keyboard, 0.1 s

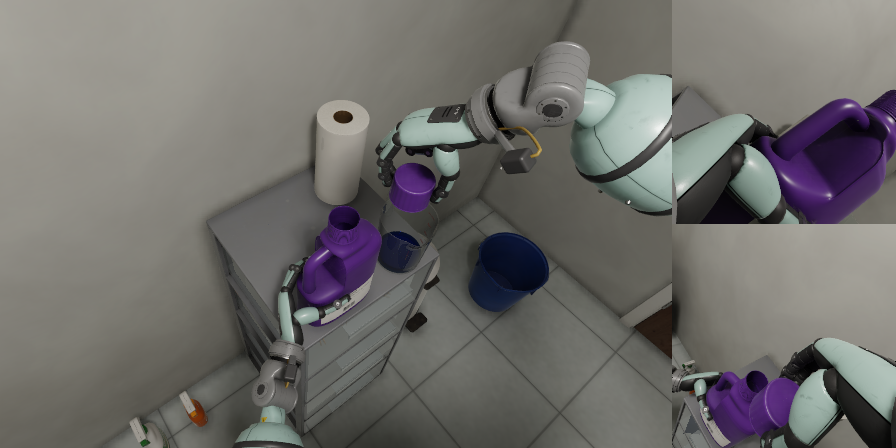R 131 443 393, 0 100 1, -88 0 48, 51, tips 16 10 124, 24 77 125, 6 76 125, -10 44 55. L 29 735 399, 77 -9 63, 63 14 -76, 83, tips 18 3 125, 21 -96 125, 4 -94 126, -13 -92 122. Camera 838, 5 81 59, 100 -6 0

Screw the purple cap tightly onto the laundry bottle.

R> a13 f5 w3 q4 x15 L> x15
